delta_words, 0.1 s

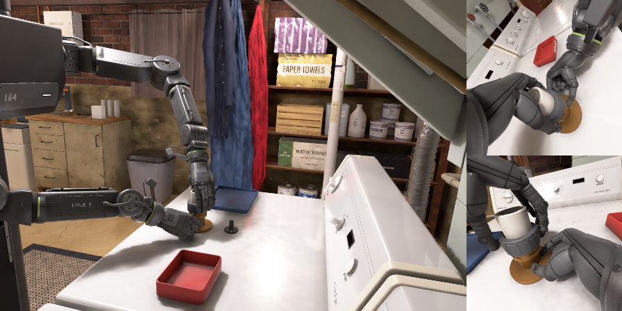R -99 410 837, 35 62 70, 90 -3 -43, 11, tips 18 22 103, 16 55 104, 5 36 61, -8 34 54, -18 33 49. L -90 352 860, 1 100 1, -33 0 94, 67, tips 13 0 104, 17 -79 105, 3 -79 105, -10 -79 102, -23 -79 90. Base. Camera 424, 1 23 97, 100 -3 0

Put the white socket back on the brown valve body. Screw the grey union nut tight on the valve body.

R left 1 down 16 away 1 tipnear 1 tipleft 2 open 8t495495501i496506502m500500500r500500499l500500500 L right 1 down 1 away 1 ccw 9 tipleft 1 open 1i500500500m500500500r500500500l500498500 B500500500
